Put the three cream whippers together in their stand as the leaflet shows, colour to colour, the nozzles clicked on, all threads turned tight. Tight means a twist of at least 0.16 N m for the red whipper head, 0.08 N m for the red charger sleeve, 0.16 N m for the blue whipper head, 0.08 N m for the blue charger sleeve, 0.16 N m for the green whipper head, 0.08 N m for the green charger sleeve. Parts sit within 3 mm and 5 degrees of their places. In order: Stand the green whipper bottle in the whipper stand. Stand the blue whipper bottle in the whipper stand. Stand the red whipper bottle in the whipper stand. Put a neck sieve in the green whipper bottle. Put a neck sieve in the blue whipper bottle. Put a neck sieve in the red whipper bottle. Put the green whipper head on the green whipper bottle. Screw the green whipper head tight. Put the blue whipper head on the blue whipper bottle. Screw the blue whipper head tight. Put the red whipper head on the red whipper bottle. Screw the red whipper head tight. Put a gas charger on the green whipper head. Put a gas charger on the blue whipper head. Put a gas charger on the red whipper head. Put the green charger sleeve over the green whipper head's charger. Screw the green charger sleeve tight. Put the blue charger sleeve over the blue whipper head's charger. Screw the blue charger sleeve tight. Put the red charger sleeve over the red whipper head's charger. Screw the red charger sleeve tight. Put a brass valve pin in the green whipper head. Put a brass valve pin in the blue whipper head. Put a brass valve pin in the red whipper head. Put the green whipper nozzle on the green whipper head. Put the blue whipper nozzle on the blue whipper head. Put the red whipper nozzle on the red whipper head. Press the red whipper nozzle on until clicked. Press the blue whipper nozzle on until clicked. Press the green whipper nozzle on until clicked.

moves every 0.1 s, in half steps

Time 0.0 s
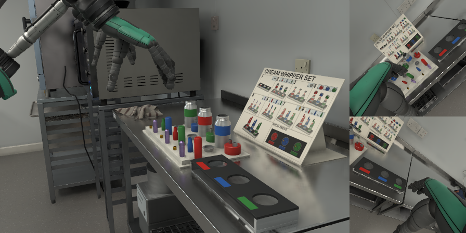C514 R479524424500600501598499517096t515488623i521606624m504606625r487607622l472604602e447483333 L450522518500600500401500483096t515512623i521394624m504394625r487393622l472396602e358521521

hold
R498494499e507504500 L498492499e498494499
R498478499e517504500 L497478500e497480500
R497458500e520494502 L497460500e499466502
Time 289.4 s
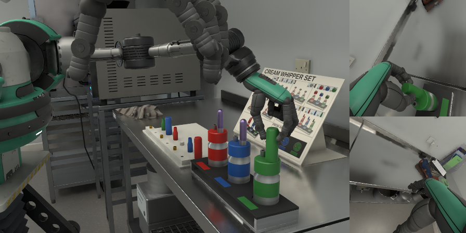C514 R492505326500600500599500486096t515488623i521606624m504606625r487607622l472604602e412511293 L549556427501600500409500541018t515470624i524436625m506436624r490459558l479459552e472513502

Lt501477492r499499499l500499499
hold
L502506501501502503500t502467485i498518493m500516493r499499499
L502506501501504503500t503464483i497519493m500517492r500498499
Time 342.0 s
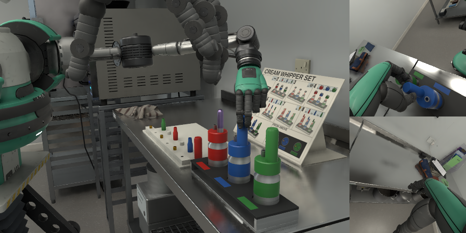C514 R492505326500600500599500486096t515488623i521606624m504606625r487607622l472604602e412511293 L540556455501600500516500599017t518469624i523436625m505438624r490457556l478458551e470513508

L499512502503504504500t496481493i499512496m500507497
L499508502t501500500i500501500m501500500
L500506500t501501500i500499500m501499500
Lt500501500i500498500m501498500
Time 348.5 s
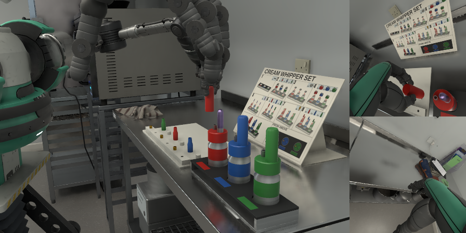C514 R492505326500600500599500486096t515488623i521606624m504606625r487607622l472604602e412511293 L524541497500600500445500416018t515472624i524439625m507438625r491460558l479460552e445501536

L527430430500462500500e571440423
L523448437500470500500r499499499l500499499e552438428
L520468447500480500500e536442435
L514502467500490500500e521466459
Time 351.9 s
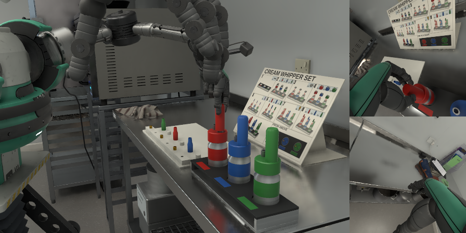C514 R492505326500600500599500486096t515488623i521606624m504606625r487607622l472604602e412511293 L529554484500600499463499407018t515472624i524439625m507438625r490457556l478458551e459495521

hold
hold
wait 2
L498502499501522498500
L498504499501548498500
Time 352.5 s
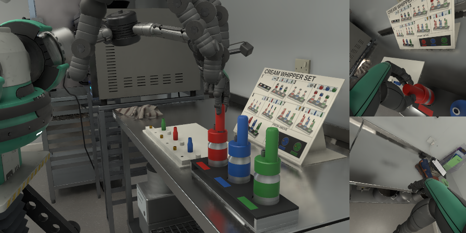C514 R492506326500600500599500486096t515488623i521606624m504606625r487607622l472604602e412511293 L529554484500600500459500409018t515472624i524439625m507438625r490457556l478458551e459495522

L497506501500580500500
L499508502500602500500e435512567
L497510501500616500500e424518570
L498510499500618500500e426526562
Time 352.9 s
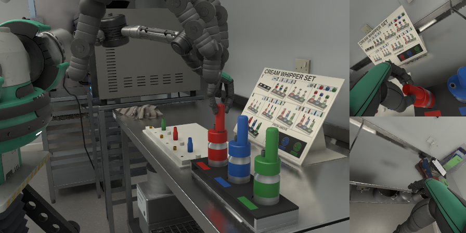C514 R492505326500600500599500486096t515488623i521606624m504606625r487607622l472604602e412511293 L529554484500600500413500451018t515472624i524439625m507438625r490457556l478458551e447497533

L498510499500616500500e436528549
L497510501500612500500e447526537
L499508502500604500500e463522525
L499510502498598499500e484522512
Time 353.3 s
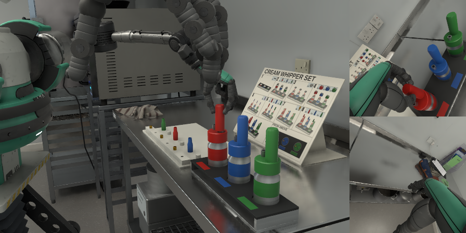C514 R492505326500600500599500486096t515488623i521606624m504606625r487607622l472604602e412511293 L529554483500600500403500525018t515472624i524439625m506438625r490457556l478458551e437502541

L499510502497596501500e504518500
L499508502499598502500e522528494
L499508502499600502500e538534480
L499510502499606502500e557530468
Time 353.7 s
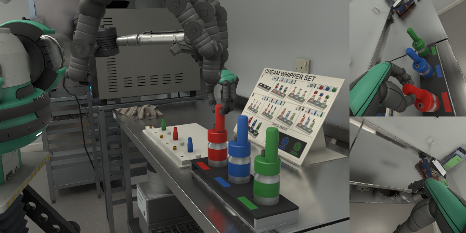C514 R492506326500600500599500486096t515488623i521606624m504606625r487607622l472604602e412511293 L529554484499600500439499579018t515472624i524439625m506438625r490457556l478458551e441507540

L499510502499614502500e567520453
L497510501500618500500e584512435
L499510502499618502500
L499508502499604502500
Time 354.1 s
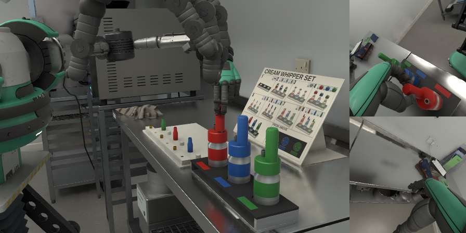C514 R492505326501600500599499486096t515488623i521606624m504606625r487607622l472604602e412511293 L529554484500600501512500599018t515472624i524439625m506438625r490457556l478458551e456509528

L497510501499584502500e564498426
L497508501500550500500
L499508502502522501500
hold
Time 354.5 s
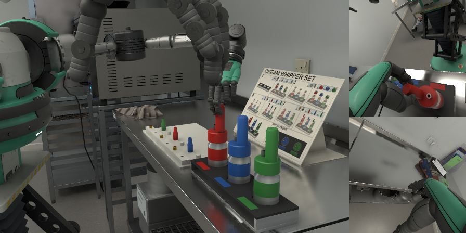C514 R492506326500600500599500486096t515488623i521606624m504606625r487607622l472604602e412511293 L529555484500600500549500587018t515472624i524439625m506438625r490457556l478458551e464508518

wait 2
L499506502t501486496i499507498m500507497
L499504502t500499500i500501500m500501500
Lt500501500i500499500m500499500
L501502503500496500500t500501500i500498500m500498500
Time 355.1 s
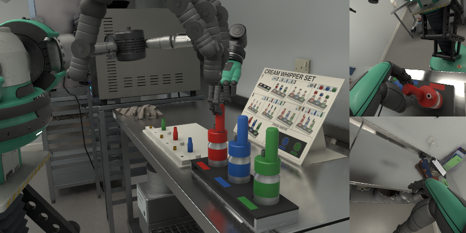C514 R492506326500600500599500486096t515488623i521606624m504606625r487607622l472604602e412511293 L529555484499600500550500587021t515474624i524438626m506437625r490457556l478458551e464508518

L501500503500478500500t500501500i500498500m500498500
L501496503502452501500t500502500i500497500m500497500
L501496503502422501500t500505500i499492500m500493500r500501502l500501501e445496566
L501496503500398500500t500504500i499492500r500502506l501502505
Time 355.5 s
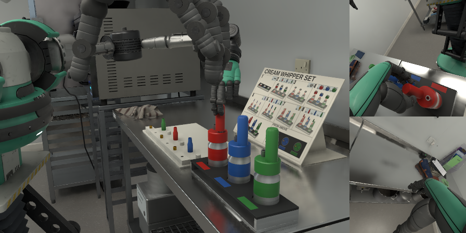C514 R492506326500600500599500486096t515488623i521606624m504606625r487607622l472604602e412511293 L529554484499600502522499598027t515476624i524434626m507433625r490457556l478459551e458508525

L501498503498386499500t500501500i500495500m500496500r500501505l500501504
L499498502498384499500i500499500r500501503l500500505e414486569
L498498499498388499500r500500502l500501504
L499496497499394497500r500500502l501501504
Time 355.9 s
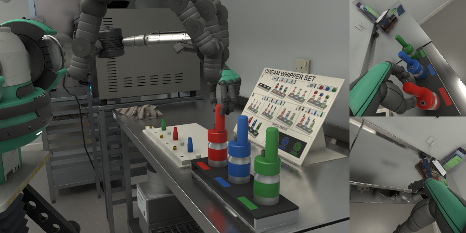C514 R492505326500600500599500486096t515488623i521606624m504606625r487607622l472604602e412511293 L529554485498600500447499585033t515477624i524429626m507429625r490459561l478460557e442506539

L499500497501398498500r500500502
L499498497500400500500m500501500r500500502
L499498497498400499500r500500502l500500501e494474499
L500498500500398500500r500500502
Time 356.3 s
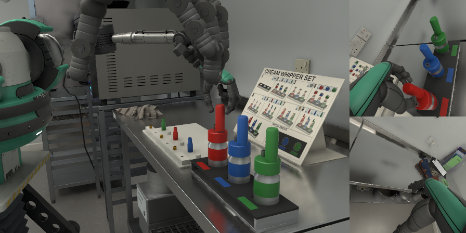C514 R492505326500600500599500486096t515488623i521606624m504606625r487607622l472604602e412511293 L528554484498600499405499531033t515477624i524429626m507430625r490459564l479461559e437502541

L500500500500394500500
L501498498500388500500r500501501
L503498499503382499500r500501501e569470447
L503498499502380501500
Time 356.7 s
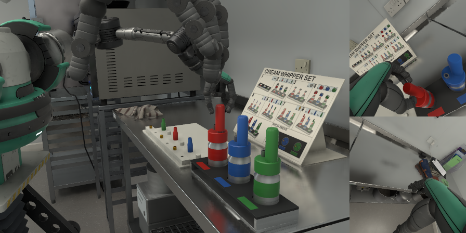C514 R492505326500600500599500486096t515488623i521606624m504606625r487607622l472604602e412511293 L528554484499600498409499458032t515477624i524429626m507430625r490460566l478461560e445498535

L503500499502384501500
L501502498501402503500e567488430
L500500500503424502500
L498498499502456501500
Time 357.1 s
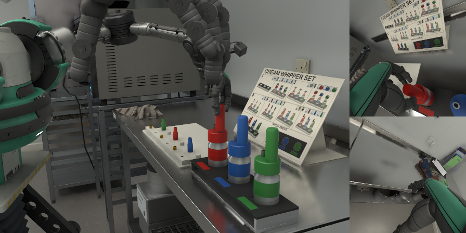C514 R492506326500600500599500486096t515488623i521606624m504606625r487607622l472604602e412511293 L529554484501600499456500410032t515477624i524429626m507430625r490460566l478461560e458495522

hold
L497500501
hold
hold
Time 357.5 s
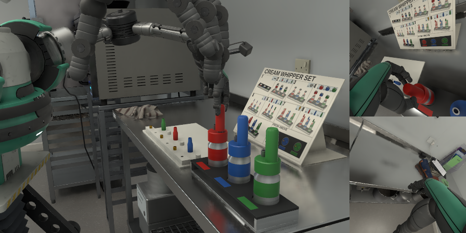C514 R492505326500600500599500486096t515488623i521606624m504606625r487607622l472604602e412511293 L529554484501600500463500407032t515477624i524429626m507430625r490460566l478461560e459495521

hold
L501500498501500503500t500497500i500504500m500504500
L502498497t500495500i500506500m500505500
L501498498501500503500m500505500
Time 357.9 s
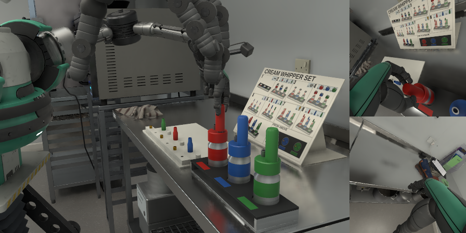C514 R492505326500600500599500486096t515488623i521606624m504606625r487607622l472604602e412511293 L529554484499600500463500407025t515474624i524434626m507434626r490460566l478461560e460495520

Lt500496500i500506500m500506500
L500500500t500496500i500506500m500500499
L500500500500504500500t500497499i500502499m500503499
L498504499500522500500t501486496i499505498m499506497r500500498l501500498
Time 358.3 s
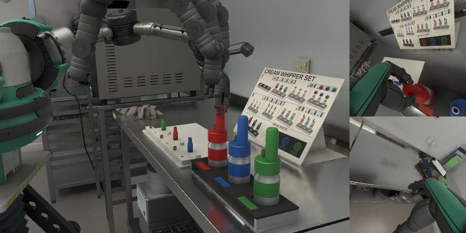C514 R492505326500600500599500486096t515488623i521606624m504606625r487607622l472604602e412511293 L529554484499600500461500408022t515473624i524436626m507435625r490460566l478461560e460495520

L498506499500546500500t502478493i498510496m499511496r500500497
L499508502500578500500t501483495i499508497m499509497l501500497e452500553
L499508502500602500500t501482495i499510497m500510497r500500497
L496508503500616500500t501480493i499510497m500510496r500500497l501500497
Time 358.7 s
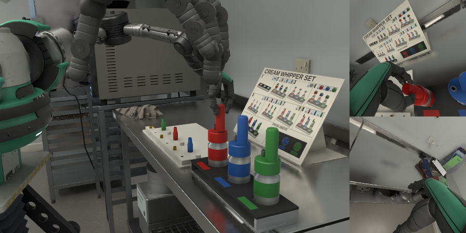C514 R492506326500600500599500486096t515488623i521606624m504606625r487607622l472604602e412511293 L529555484499600501418500443019t515471624i524437625m506437625r490460562l479461556e452495529

L499508502498618499500t502477492i498511496m500511495r500500497
L499510502497616501500r500500497l500500498e431526553
L499508502499610502500r500500497l500500498
L499508502500604500500m500511496l500500498
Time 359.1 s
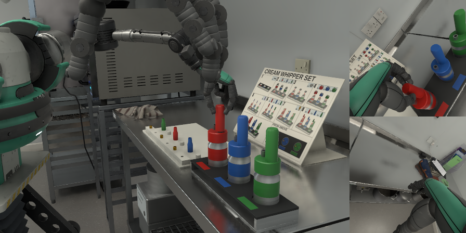C514 R492505326500600500599500486096t515488623i521606624m504606625r487607622l472604602e412511293 L529555484499600501401499517018t516470624i524437625m506437624r491460559l479461554e439500540

L501508503498598499500
L501508503498596499500t501478492r499499498l500499499
L501508503497596501500
L501508503499600502500
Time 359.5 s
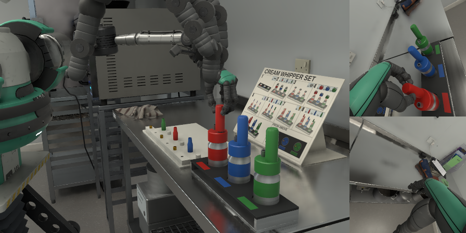C514 R492505326500600500599500486096t515488623i521606624m504606625r487607622l472604602e412511293 L529555484500600501432499574018t516470624i524437625m506437625r490460557l479460552e438505541

L502508501499606502500r500498499l500499499
L502508501499614502500
L502508501499618502500
L502508501499618502500
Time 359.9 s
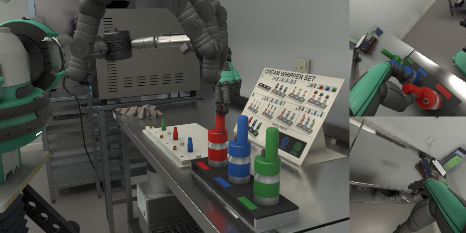C514 R492505326500600500599500486096t515488623i521606624m504606625r487607622l472604602e412511293 L529555484500600501503499600018t516470624i524437625m506437625r490458556l478459551e452509532

L500508500499602502500e577506419
L501508498499582502500e560494426
L500508500499550502500t499478492r500499499l500499500
hold
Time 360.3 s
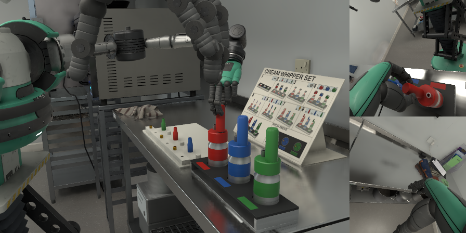C514 R492505326500600500599500486096t515488623i521606624m504606625r487607622l472604602e412511293 L529555484500600499549500587018t516470623i524437625m506437625r490458556l478458551e464508518

L499508502502506501500
hold
hold
hold
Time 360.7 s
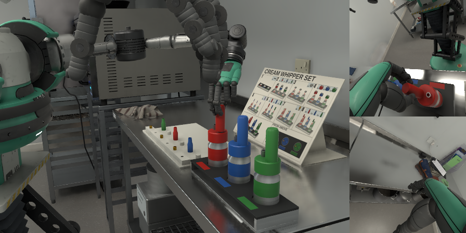C514 R492505326500600500599500486096t515488623i521606624m504606625r487607622l472604602e412511293 L529555484500600500550500587018t515470623i524437625m506436625r490457556l478458551e464508518

L502506501t500487496i499506498m500506498
L502504501t500499500i500501500m500501500
Lt500501500i500499500m500499500
L500504500500496500500t500501500i500498500m500499500
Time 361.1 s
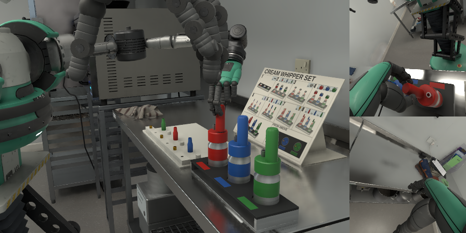C514 R492505326500600500599500486096t515488623i521606624m504606625r487607622l472604602e412511293 L529555484500600500550500587022t515472624i524435625m506435625r490457556l478458551e464508518

L500500500501476503500t500501500i500498500m500498500
L502496501501452503500t500502500i500497500m500497500
L501494503502422501500t500503500i500497500m500496500e445494566
L499496502500398500500m500498500
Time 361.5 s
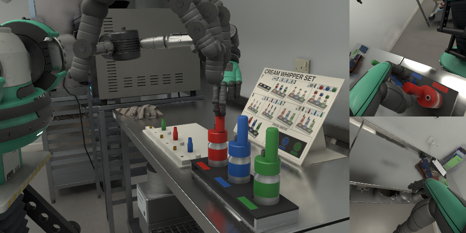C514 R492506326500600500599500486096t515488623i521606624m504606625r487607622l472604602e412511293 L530555484499600502513499599028t515475624i524432625m506432625r490457556l478458551e459508525

L497496501500384500500m500498500r500502502l500501502
L496500500498382499500t500501500i500499500r500501503l500501503e415488570
L498498499498388499500r500502507l501502505
L498498499498394499500i500499500m500499500l501501503
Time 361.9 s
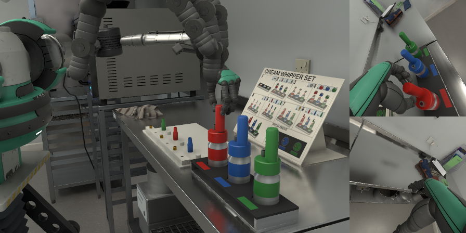C514 R492505326500600500599500486096t515488623i521606624m504606625r487607622l472604602e412511293 L529555484498600500439499579030t515476624i524431625m506430625r490459561l478460555e442506538

L499500497501398498500r500501503
L499498497501400498500r500500502l501501503e474474510
L501498498498400499500r500500502
L500498500498400499500
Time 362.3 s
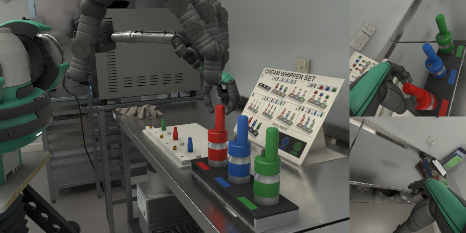C514 R492506326500600500599500486096t515488623i521606624m504606625r487607622l472604602e412511293 L529555484499600499403499523031t515476624i524430625m506430625r490460564l479461558e437502541

L501498498500398500500r500500502l500500502
L501500498502392501500r500500502e551468462
L503500499502384501500
L503500499502380501500
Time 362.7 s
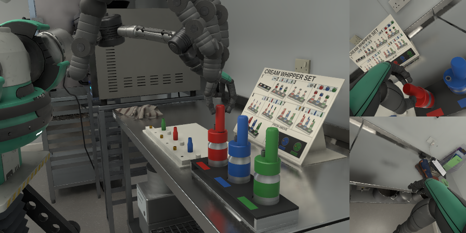C514 R492505326500600500599500486096t515488623i521606624m504606625r487607622l472604602e412511293 L529554484500600498413499450031t515476624i524430625m506430625r490460566l479461560e445496535

L501502498502384501500e580480423
L500500500502400501500
L500498500502420501500
L497500501501452503500
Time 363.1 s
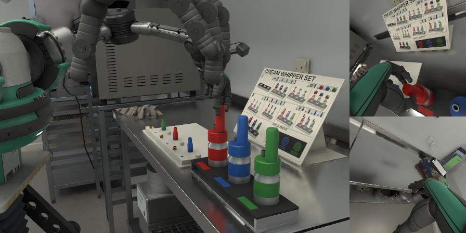C514 R492506326500600500599500486096t515488623i521606624m504606625r487607622l472604602e412511293 L529554484501600499460500408031t515476624i524430625m506430625r490460566l479461560e458494522

hold
hold
hold
L500500500
Lt500497500i500503500m500504500
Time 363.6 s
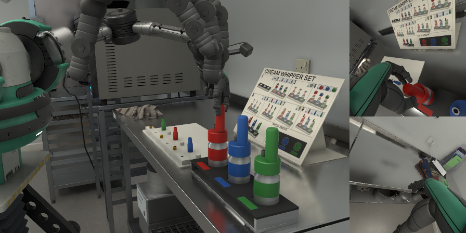C514 R492505326500600500599500486096t515488623i521606624m504606625r487607622l472604602e412511293 L529555484500600500463500407031t515476624i524430625m506430625r490460566l479461560e459494520

L501500498502500501500
Li500503500m500504500
Lt500497500i500503500m500505500
Li500503500
Lt500500501i500503501m500499500
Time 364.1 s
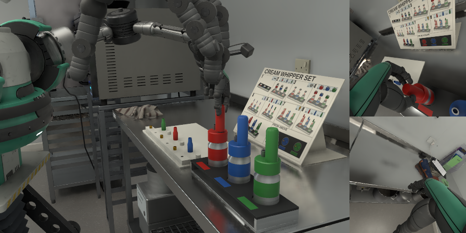C514 R492505326500600500599500486096t515488623i521606624m504606625r487607622l472604602e412511293 L529555484500600500463500407023t515473624i524435625m506435626r490460566l479461560e460494520

L498500499500512500500t500502501i500504501m500499500
L498504499500534500500t500502500i500502500
L499506502500562500500t501491498i499503499m500506499r500500499l500500499e462498543
L498508503500592500500t501484495i499505497m500509497r500500497l500500497
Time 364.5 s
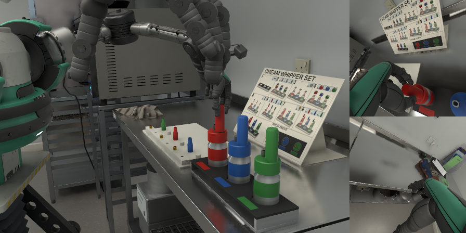C514 R492506326500600500599500486096t515488623i521606624m504606625r487607622l472604602e412511293 L529555484499600500444500417022t515474624i524437625m506435625r490460566l479461560e456494524

L496506503500610500500t501486497m500507498l501500497
L497504501498618499500t500486496i499506498m500507497r500500497e421524573
L499504502498616499500t500485496i498508498m500508497r500500497l501499497
L499504502498612499500t500482494i498509497m500510496
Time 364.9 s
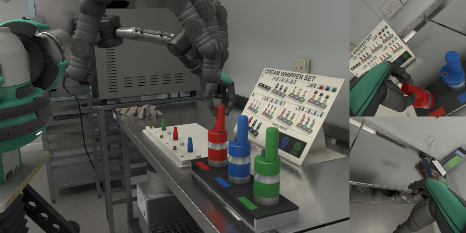C514 R492505326500600500599500486096t515488623i521606624m504606625r487607622l472604602e412511293 L529556484499600500402499480019t516471624i524437625m506436625r490460562l479461556e442498537

L499504502500606500500t501478493i498511497m499511496r500500497
L501504503500600500500t501477492m499512495r500500497l500500498
L501504503497596501500l500500498
L501504503497596501500t500478492i499511496r499499497l500500498
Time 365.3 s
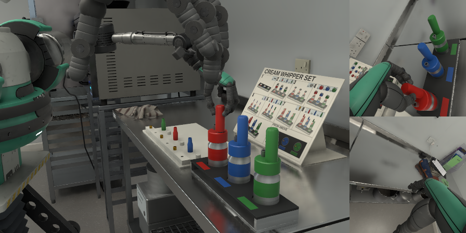C514 R492506326500600500599500486096t515488623i521606624m504606625r487607622l472604602e412511293 L529556484499600501412499548018t516470624i523437625m505436625r491460559l479460553e437503541

L503504504497598501500
L503504504500602500500
L501504503499610502500r500499499l500499499
L502504501499616502500
